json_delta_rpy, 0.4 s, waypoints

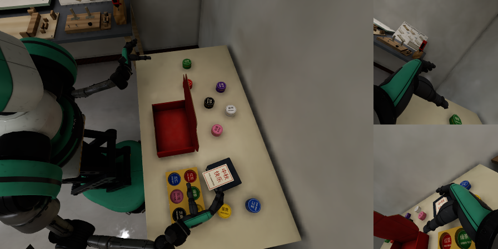R 548 -267 170, 30 94 -18, 95 -31 1, 96, tips 15 -12 123, 21 106 124, 4 106 125, -13 107 122, -28 104 102. L 362 434 208, 81 55 -23, 50 -83 -23, 96, tips 15 12 123, 21 -106 124, 4 -106 125, -13 -107 122, -28 -104 102. Base. Camera 468 -329 854, 7 43 -90, 99 -16 1

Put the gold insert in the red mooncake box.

{"right": {"position": {"x": -7.0, "y": -34.8, "z": 0.3}, "rotation": {"roll": 0.0, "pitch": 0.0, "yaw": 0.1}}, "left": {"position": {"x": -0.5, "y": 0.2, "z": 0.5}}, "base": {"forward": -0.3, "left": 22.0, "turn_left": 1.1}}
